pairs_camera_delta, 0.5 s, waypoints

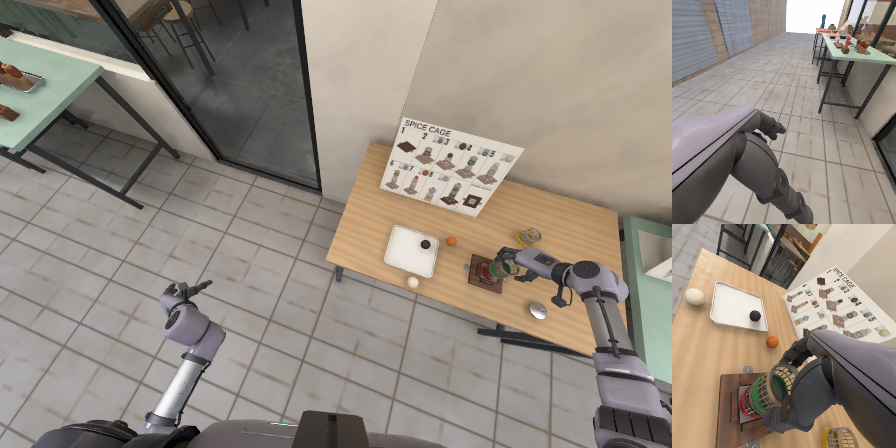R 576 146 773, 1 36 93, -55 -78 31, 63, tips 15 8 124, 24 86 126, 5 86 125, -11 40 66, -27 38 59. L -465 199 742, -1 -24 97, 98 -17 -3, 96, tips 15 12 123, 26 -105 124, 5 -106 125, -16 -106 122, -40 -102 103. Base. Camera 903, 0 -36 -93

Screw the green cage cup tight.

R: position x=-2 y=-3 z=-2 rotation rx=-0.1 ry=-10.6 rz=-24.7 grip=-1 thumb thumb_x=+0 thumb_y=+0 thumb_z=+0 index index_x=+0 index_y=+0 index_z=+0 middle middle_x=+0 middle_y=+0 middle_z=+0 ring ring_x=+0 ring_y=+0 ring_z=+0 little little_x=+0 little_y=+1 little_z=-1 | L: position x=+0 y=+0 z=+0 | base forward=+0 left=+0 turn_left=+0.0
